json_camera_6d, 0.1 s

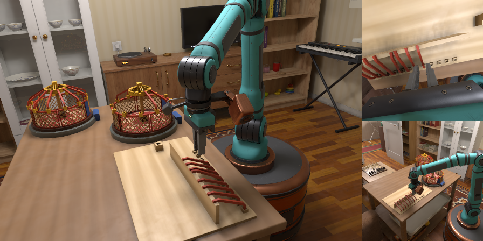R 54 81 795, 6 91 41, -35 -37 86, 18. Base. Camera 489, -6 -91 -40
{"arm": {"position": [0.054, 0.081, 0.795], "rotation": [-0.936, 0.191, -0.294, -0.346, -0.369, 0.863], "gripper": 0.018}, "base": [0.000, 0.000, 0.000]}

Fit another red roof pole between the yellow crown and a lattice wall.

{"arm": {"position": [0.054, 0.086, 0.797], "rotation": [-0.937, 0.189, -0.295, -0.346, -0.362, 0.866], "gripper": 0.018}, "base": [0.000, 0.000, 0.000]}
